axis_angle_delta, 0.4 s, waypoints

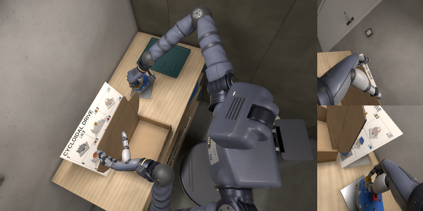R 494 -409 124, 3 1 -100, 93 36 4, 10, tips 15 29 124, 15 63 125, 7 45 63, -10 43 56, -22 41 51. L 491 7 448, 54 -84 -5, -80 -53 27, 96, tips 15 12 123, 21 -106 124, 4 -106 125, -13 -107 122, -28 -104 102. Base. Camera 232 179 1198, 11 -39 -91, -99 -3 -11

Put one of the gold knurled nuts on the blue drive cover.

right position: 0.0 0.0 -0.5; rotation: -0.89 0.46 0.00 1.0; gripper: 0.0; thumb: 0.1 1.4 -0.4; index: 0.2 -1.3 -0.4; middle: 0.0 0.0 0.0; ring: 0.0 0.0 0.0; little: 0.0 0.0 0.0
left position: 0.0 0.0 0.0
